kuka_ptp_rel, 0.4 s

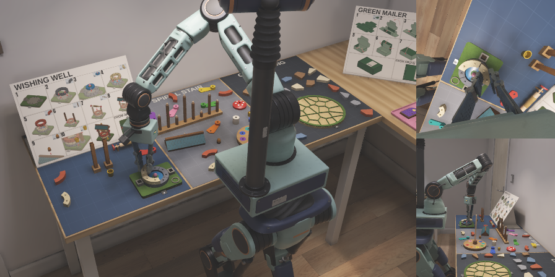R joints 0 56 68 120 -67 58 -30, 284 327 862, 0 -1 -100, 70 71 -1, 19. Torso joints 357. Base. Camera -903 734 1957, 69 -38 -62, -48 -88 0

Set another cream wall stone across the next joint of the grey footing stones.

PTP_REL {A1 -0.63, A2 0.63, A3 -1.17, A4 -0.05, A5 -1.01, A6 -0.74, A7 0.50}
GRIP(0.0)
